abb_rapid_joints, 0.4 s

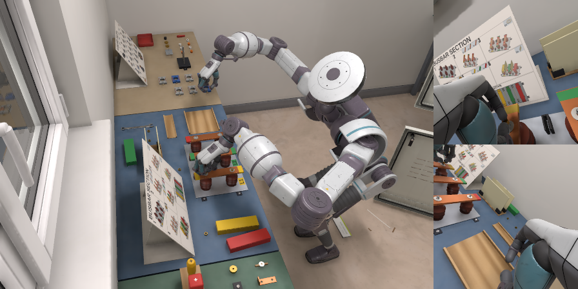R joints 149 83 -88 114 97 -73 9, 657 -417 160, 0 0 -100, 91 41 0, 7, tips 24 39 133, 26 77 135, 9 54 93. L joints 135 43 -84 114 57 -97 86, 778 136 100, 8 3 -100, -93 -35 -9, 0, tips 24 -44 132, 27 -72 136, 9 -55 79. Torso joints 244. Base. Camera 988 1241 1262, -17 -73 -66, -98 21 2
T_ROB_R: MoveAbsJ [148.7,82.8,-88.0,113.9,96.5,-72.9,8.9], vmax, fine, tool0;
T_ROB_R: g_MoveTo 6.5;
T_ROB_R: Set_thumb [24.5,38.9,133.5];
T_ROB_R: Set_index [26.2,77.4,135.4];
T_ROB_R: Set_middle [9.0,54.2,92.9];
T_ROB_L: MoveAbsJ [135.4,43.2,-83.9,114.1,57.3,-97.5,86.3], vmax, fine, tool0;
T_ROB_L: g_MoveTo 0.0;
T_ROB_L: Set_thumb [23.9,-44.1,131.8];
T_ROB_L: Set_index [26.7,-71.9,136.5];
T_ROB_L: Set_middle [8.9,-54.9,79.1];
Set_torso [244.3];
Set_base [0.0,0.0,0.0];

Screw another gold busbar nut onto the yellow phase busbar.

T_ROB_R: Set_thumb [24.4,39.1,133.5];
T_ROB_R: Set_index [25.9,77.4,135.3];
T_ROB_R: Set_middle [9.0,54.2,93.1];
T_ROB_L: MoveAbsJ [135.4,43.1,-83.8,114.0,57.4,-97.6,86.0], vmax, fine, tool0;
T_ROB_L: Set_thumb [25.0,-50.6,130.3];
T_ROB_L: Set_index [28.8,-62.9,131.4];
T_ROB_L: Set_middle [8.9,-56.0,78.1];
